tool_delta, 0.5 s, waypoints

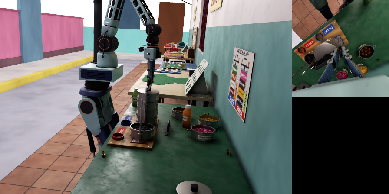R 42 291 1550, 0 100 1, 42 0 91, 13. Base. Camera 548, 1 25 97, 100 -5 0

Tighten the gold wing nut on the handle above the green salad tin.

R500500499501500522487 B500500500
